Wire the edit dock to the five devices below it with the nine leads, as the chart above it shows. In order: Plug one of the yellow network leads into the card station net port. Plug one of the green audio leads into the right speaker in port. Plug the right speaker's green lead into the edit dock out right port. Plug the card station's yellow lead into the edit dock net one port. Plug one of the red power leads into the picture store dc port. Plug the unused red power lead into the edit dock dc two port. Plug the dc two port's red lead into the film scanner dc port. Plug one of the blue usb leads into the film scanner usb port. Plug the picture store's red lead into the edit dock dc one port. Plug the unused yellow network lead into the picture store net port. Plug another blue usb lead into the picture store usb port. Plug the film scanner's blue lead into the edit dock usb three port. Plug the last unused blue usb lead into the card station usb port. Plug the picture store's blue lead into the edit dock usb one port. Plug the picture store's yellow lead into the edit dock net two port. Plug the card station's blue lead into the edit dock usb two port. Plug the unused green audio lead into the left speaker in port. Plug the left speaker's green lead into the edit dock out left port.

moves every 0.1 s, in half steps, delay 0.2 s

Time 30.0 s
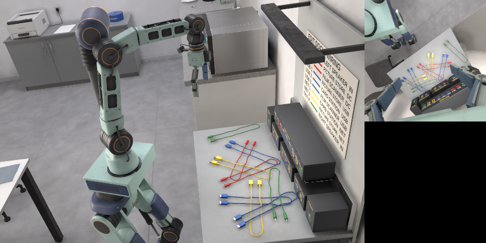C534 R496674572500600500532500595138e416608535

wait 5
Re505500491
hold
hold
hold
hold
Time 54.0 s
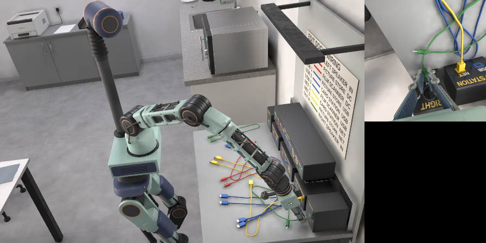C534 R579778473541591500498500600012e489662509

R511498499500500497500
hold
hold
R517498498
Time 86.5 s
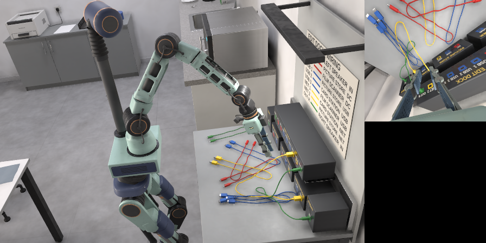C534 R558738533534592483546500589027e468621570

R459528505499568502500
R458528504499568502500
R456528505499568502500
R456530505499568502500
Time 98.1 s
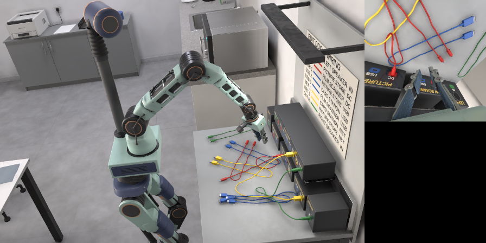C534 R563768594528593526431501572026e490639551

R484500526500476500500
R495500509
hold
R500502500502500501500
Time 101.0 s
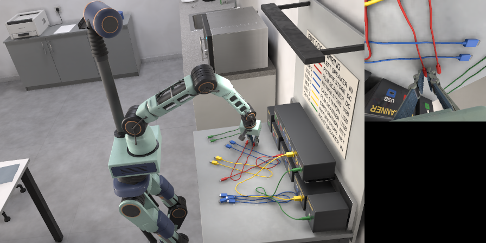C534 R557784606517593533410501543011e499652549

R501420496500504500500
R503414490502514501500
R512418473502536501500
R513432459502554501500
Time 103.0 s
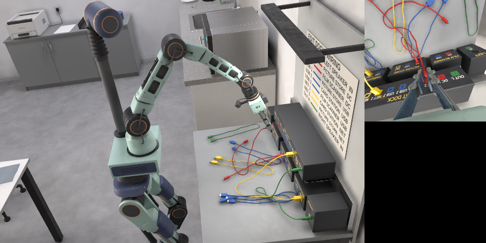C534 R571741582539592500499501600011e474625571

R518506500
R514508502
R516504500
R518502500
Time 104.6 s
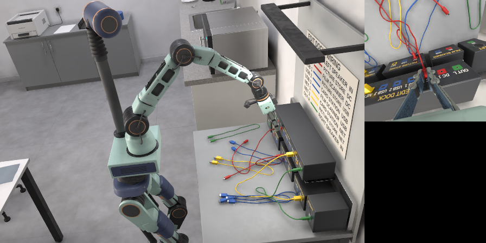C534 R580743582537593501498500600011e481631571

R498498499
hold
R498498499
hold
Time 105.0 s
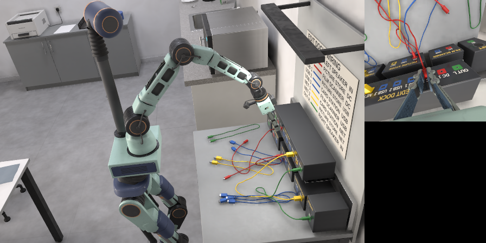C534 R580743582539592501498499600011e480630571

hold
R498500499500500500510
R501500498
hold
R500502500
hold
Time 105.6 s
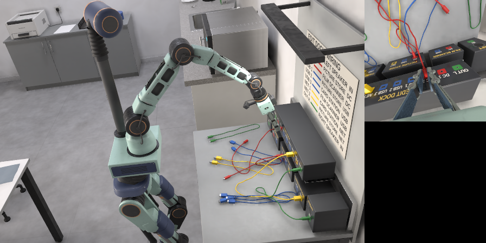C534 R580743581539592501498499600017e480630570

hold
hold
hold
R489478501
R473456501
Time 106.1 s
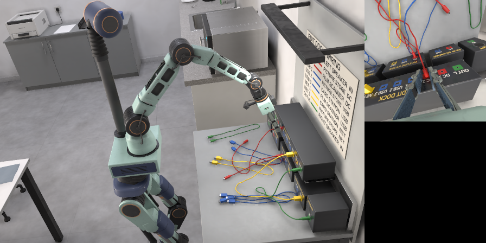C534 R580743581539592501498500600022e480630570

R446450505500496500500
R426464514499488502504
R424492541499470502500
R432522566499454502500
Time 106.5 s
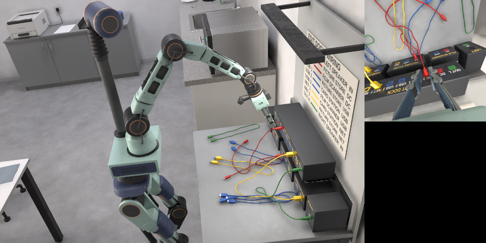C534 R571735582539592502496500600022e473624569

R441546573499446502500
R447556573500446503500
R456568562500454503500
R461584553502462501500
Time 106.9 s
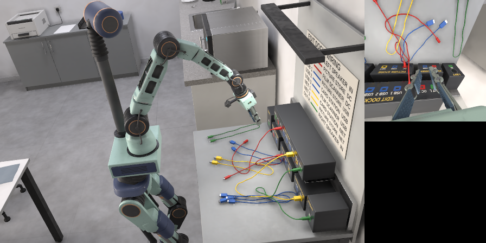C534 R558739594537592512467501594026e467619566

R467592546502468501500
R472592539502472501500
R479580532502478501500
R482562524500482500500
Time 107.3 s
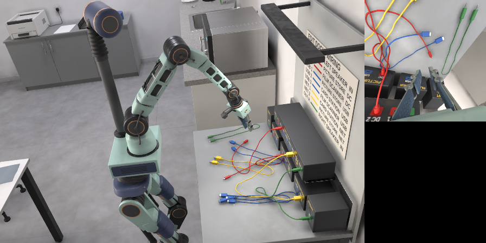C534 R549756606530593522440500580026e476626565

R488532514500490500500
hold
hold
hold
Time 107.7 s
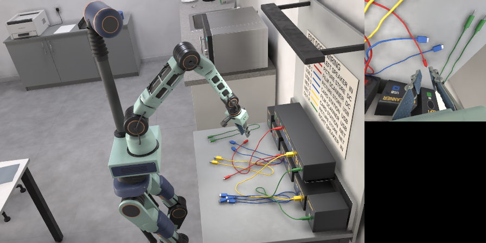C534 R546770612527593526430500571026e485633565

R503522503
R503542505500498500500
R502548507
R502544504
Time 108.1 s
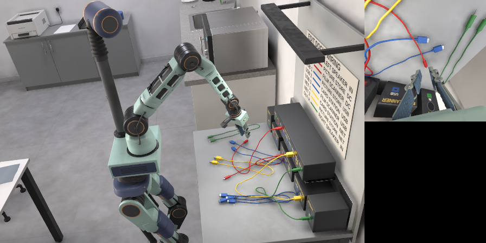C534 R546773612526593526430500571026e486634565

R500540503
R500536500
R500520500
hold
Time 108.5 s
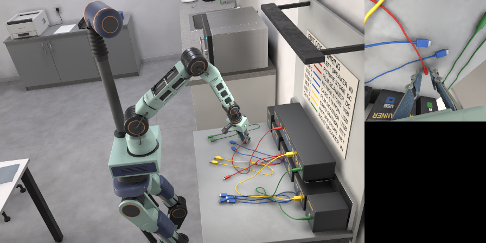C534 R546782613526593527429500571026e492641568

R500506500500498500475
hold
hold
R496504502
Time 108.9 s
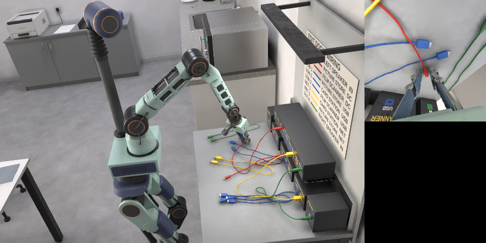C534 R546784613527593527429500570022e493643568

hold
hold
hold
hold
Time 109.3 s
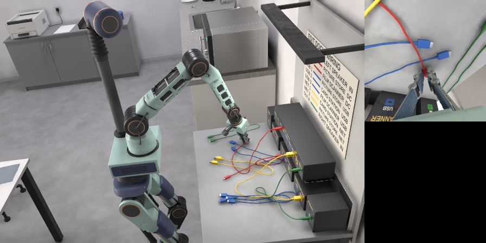C534 R547784613527593527429500570012e493643568

hold
R497476500
R499448502499502502500
R509434502500512500500
R519440503500526500500
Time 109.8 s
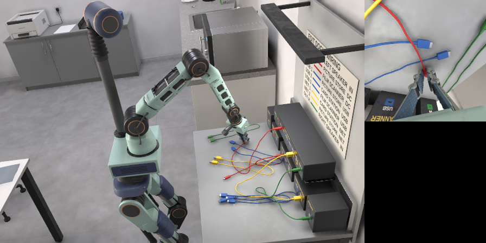C534 R546782613527593527429500570011e492642567

R534458503500542500500
R546476504500556500500
R553490505500564500500
R551498504498564499500
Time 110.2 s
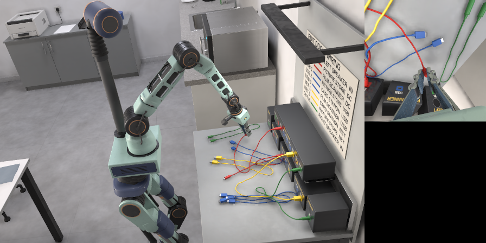C534 R549771613530593523439500579011e484634573

R549508504498558496500
R546520504498550496500
R547528503498530496500
R544530500
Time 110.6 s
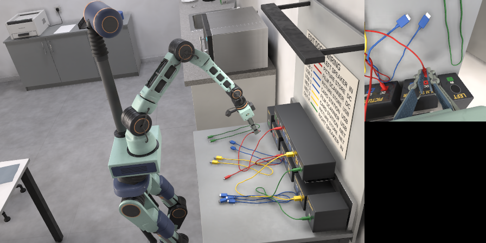C534 R561769614537593506486499599011e479638595

R525520498500502500500
R508506499
hold
hold
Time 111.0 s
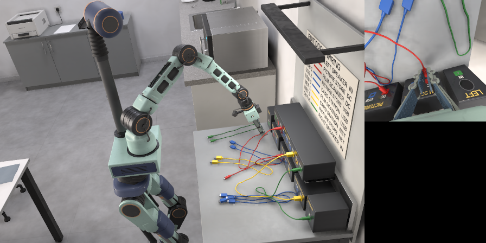C534 R570774614539592500499500600011e482647602

R513502500
R523504501
R526506501500498500500
R524504499
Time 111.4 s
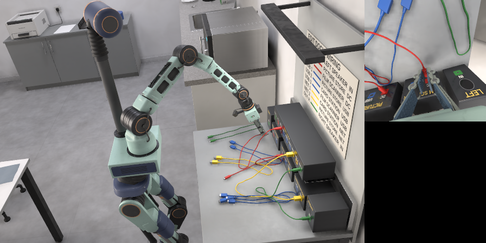C534 R571774614539592500499500600011e483648602

R520506498501500498500
R514506502
R514504502
R516502500
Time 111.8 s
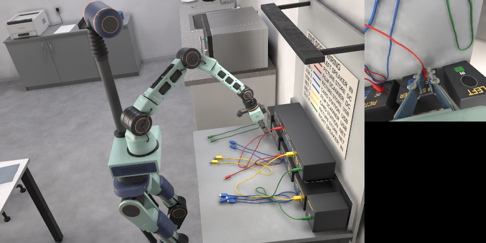C534 R576776614539592500499500600011e486651601

R516502500
hold
hold
R516502500
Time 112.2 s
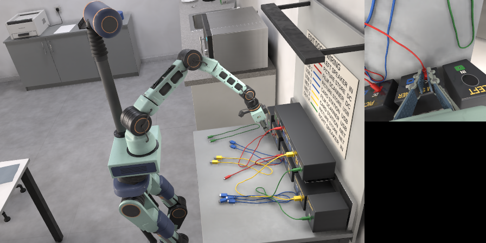C534 R577776614538592501499500600011e487653601

R518500500
R523500501
R526500501
R526500501
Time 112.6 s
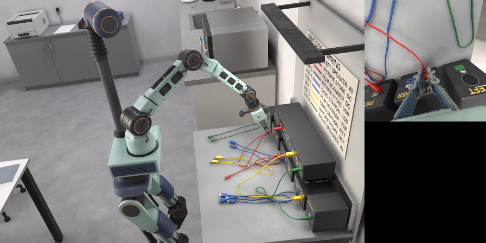C534 R578776614538593501499500600011e488653601

hold
R516500500
R503498500
R497498500
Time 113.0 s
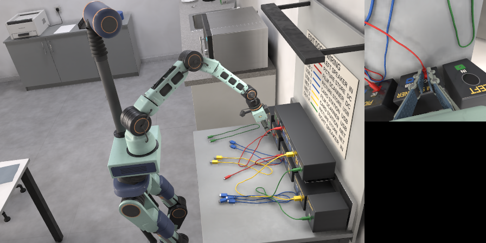C534 R579776614537593501499500600011e488654600

R494498501
hold
hold
R497498500500500500510
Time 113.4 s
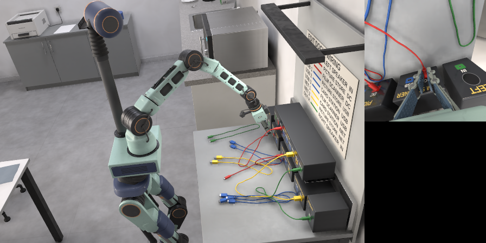C534 R579776614539592501499500600011e488653601

R500500500
hold
hold
hold
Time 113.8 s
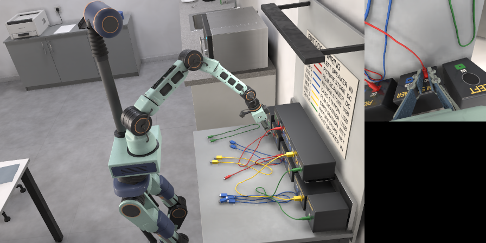C534 R579776614540592501499500600021e487653601

hold
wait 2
R492476501
R482454500499496502510
R474456499500476500500
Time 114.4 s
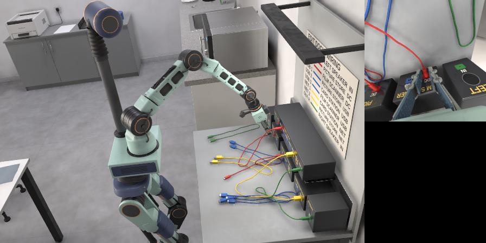C534 R579776614539592501499500600022e488653601

R470476498500456500500
R466490497500442500500
R460496501499436502500
R459498502500432503500
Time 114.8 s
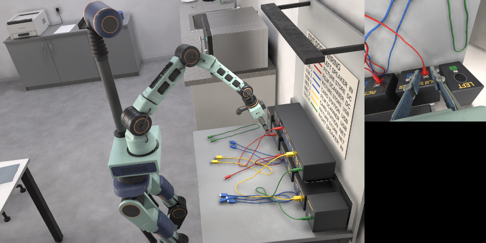C534 R574769614539592507482500598032e485644593

R459498502502432501500
R459498499502432501500
R460498501502434501500
R460502501502434501500
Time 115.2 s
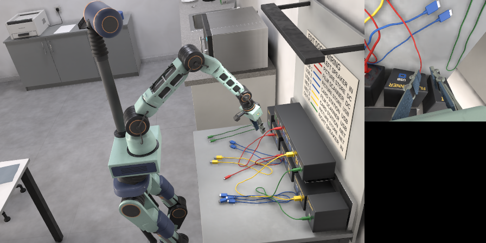C534 R565768615531592524437501578032e490639571

R457502498502432501500
R459502499502434501500
R456502500500432503500
R459504499500434503500e515528466
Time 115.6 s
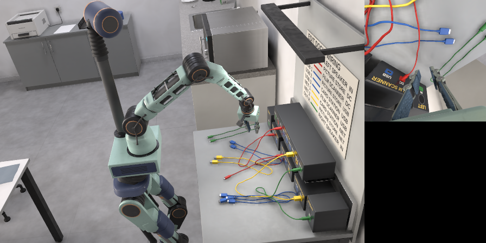C534 R556768615515592535407501538032e493643553

R459504499500434500500e515528476
R459504499500434500500e517530480
R457504498500434500500e516530487
R459504499500434500500e515528494
